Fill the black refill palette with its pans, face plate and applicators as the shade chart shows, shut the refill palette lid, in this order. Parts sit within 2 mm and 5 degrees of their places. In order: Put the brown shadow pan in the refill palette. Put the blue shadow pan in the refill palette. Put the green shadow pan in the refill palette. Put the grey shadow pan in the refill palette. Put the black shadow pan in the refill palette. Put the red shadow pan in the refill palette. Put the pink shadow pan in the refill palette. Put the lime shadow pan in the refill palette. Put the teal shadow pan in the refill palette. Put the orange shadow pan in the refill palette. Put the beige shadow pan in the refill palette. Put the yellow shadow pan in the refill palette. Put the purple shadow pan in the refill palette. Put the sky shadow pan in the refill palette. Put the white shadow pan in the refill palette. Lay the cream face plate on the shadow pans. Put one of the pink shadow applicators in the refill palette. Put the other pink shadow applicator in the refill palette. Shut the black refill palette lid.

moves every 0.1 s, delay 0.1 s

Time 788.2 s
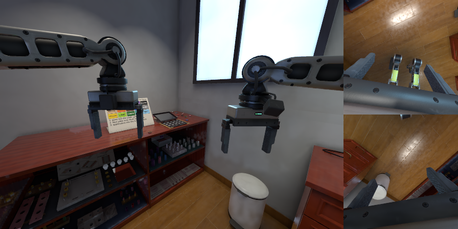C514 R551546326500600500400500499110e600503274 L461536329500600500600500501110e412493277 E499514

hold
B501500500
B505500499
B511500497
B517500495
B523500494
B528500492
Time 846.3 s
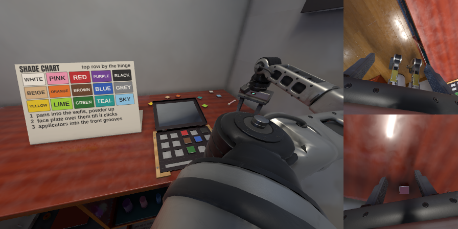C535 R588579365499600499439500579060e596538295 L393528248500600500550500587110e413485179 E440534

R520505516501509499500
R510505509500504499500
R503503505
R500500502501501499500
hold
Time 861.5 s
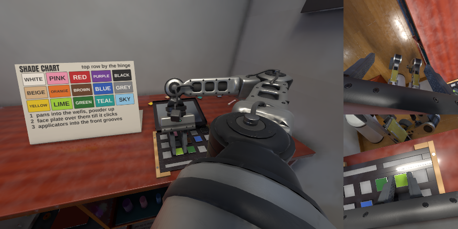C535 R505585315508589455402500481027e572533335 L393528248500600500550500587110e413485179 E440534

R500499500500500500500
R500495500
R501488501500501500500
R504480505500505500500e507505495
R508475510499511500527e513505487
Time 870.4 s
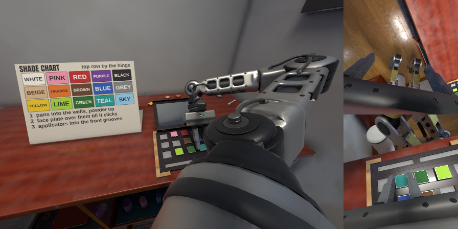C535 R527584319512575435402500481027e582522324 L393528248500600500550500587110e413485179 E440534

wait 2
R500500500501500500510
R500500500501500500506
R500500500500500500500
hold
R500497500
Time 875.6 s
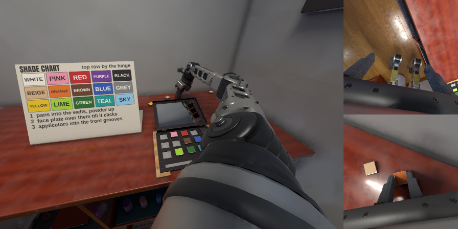C535 R509586434466589532569500573027e551540348 L393528248500600500550500587110e413485179 E440534

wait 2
R500494500
R500487500500499500500
R500476499500493500500
R500468496500487500500
R500465490500482500500
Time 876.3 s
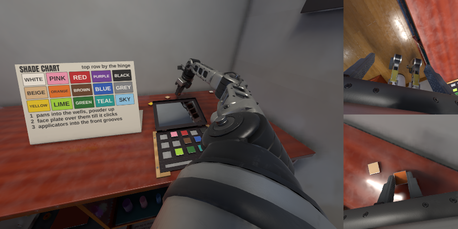C535 R509580434465589530565500576027e550540349 L393528248500600500550500587110e413485179 E440534

R499468483500479500500
R498476474500478500500
R498483466500477500500
R498490459500475500500
R497496453499473500500
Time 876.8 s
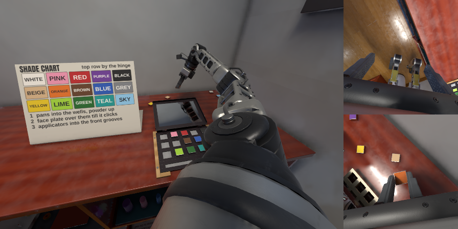C535 R508565422456589515532499595027e553536348 L393528248500600500550500587110e413485179 E440534

R497500450499472500500e527477484
R497501449499471500500e521483486
R497501449499471500500
R498500449499471500500
R498500449498471500500
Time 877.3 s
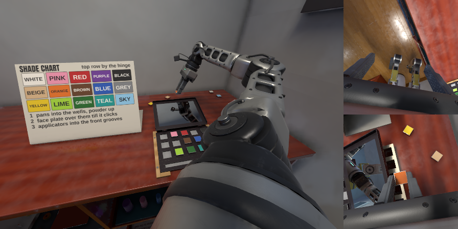C535 R507564396455589492479499598027e567525339 L393528248500600500550500587110e413485179 E440534

R497501450498472500500
R497501450499472500500
R497501449499471500500
R497501449499471500500
R497501450499472500500
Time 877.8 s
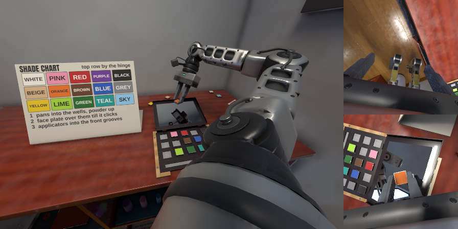C535 R505564369466589469432500573027e573520333 L393528248500600500550500587110e413485179 E440534

R497500450499472500500
R497501450499471500500
R497504452499472500500
R497507454499474500500
R498514461499476500500
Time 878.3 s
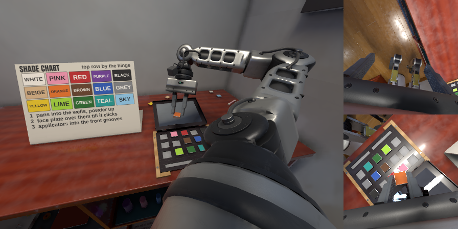C535 R504565342488589456404500527027e574520332 L393528248500600500550500587110e413485179 E440534

R498522470500477500500
R498529481500478500500
R499532490499481500500
R500526495499489500500
R500517499500496500500
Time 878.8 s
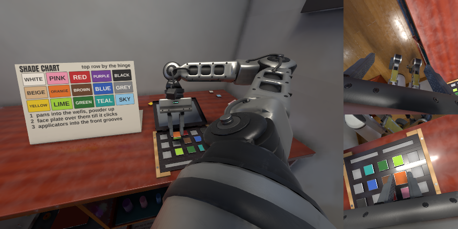C535 R503577328507588454401500485027e569524337 L393528248500600500550500587110e413485179 E440534

R500510500
R500507501
hold
hold
hold
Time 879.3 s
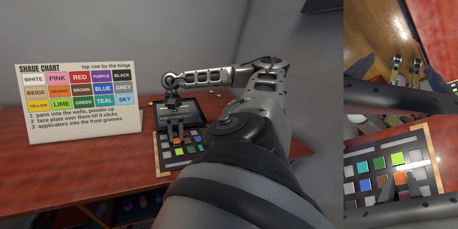C535 R503583327509588454402500481027e568525338 L393528248500600500550500587110e413485179 E440534

R500501499
R500502499
R501503500500501500500
R500504500
R500503500
R500502500
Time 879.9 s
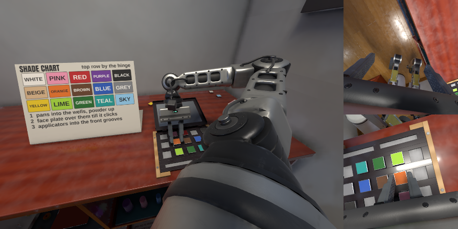C535 R503584327508588454402500482027e568524338 L393528248500600500550500587110e413485179 E440534

R500501500
hold
hold
R500501500500500500510
R500501500500500500506
hold
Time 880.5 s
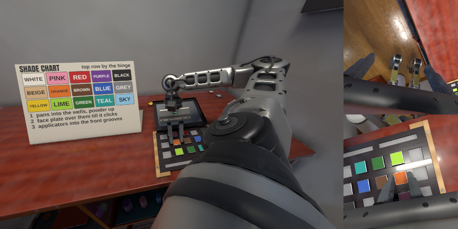C535 R503585327508588454402500482037e568524338 L393528248500600500550500587110e413485179 E440534

hold
R500496500
R500490500
R500481501501504500500
R499471503501511500500
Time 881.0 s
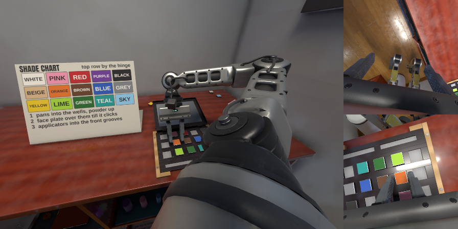C535 R503582327508589454401500483033e568524338 L393528248500600500550500587110e413485179 E440534

R499466508501517500509e511495490
R498467517501521500500e510497491
R497474526501523500500
R495483534501524500500
R494491541502526500500
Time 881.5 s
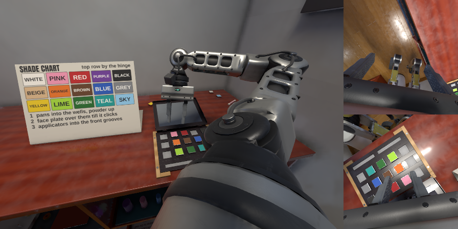C535 R502566336492590457402500519042e573522333 L393528248500600500550500587110e413485179 E440534

R494497547502528499500
R494500549502529499500
R494500550502529499500
R494500550502529499500
R493501550502529499500
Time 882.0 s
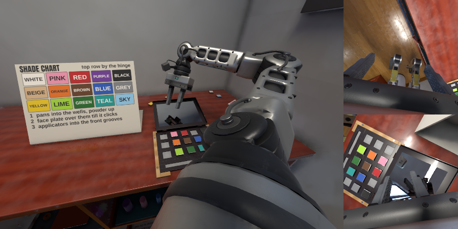C535 R499564362473591469426501567042e571522335 L393528248500600500550500587110e413485179 E440534

R493501550502529499500
R493501550501530498500
R493501550501530498500
R493501550502529498500
R493500550502529498500
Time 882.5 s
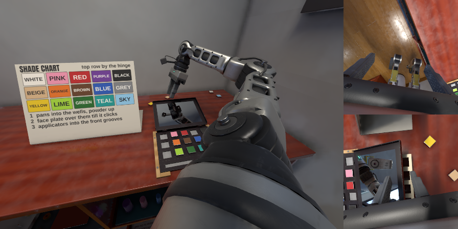C535 R495564390463592489473501596042e563528342 L393528248500600500550500587110e413485179 E440534

R493500550501530498500
R493502551501530498500
R493503551501530498500
R493507546500528498500
R493514539500526498500
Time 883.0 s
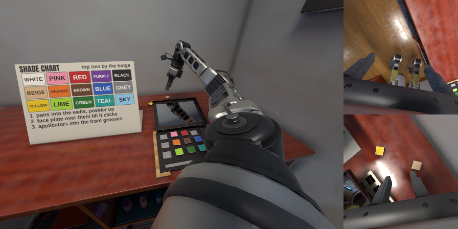C535 R492565417466594509528501596042e542540351 L393528248500600500550500587110e413485179 E440534

R495521530501523498500
R497527519501521498500
R498527510501517498500
R499521504501510499500
R500512501500505500500
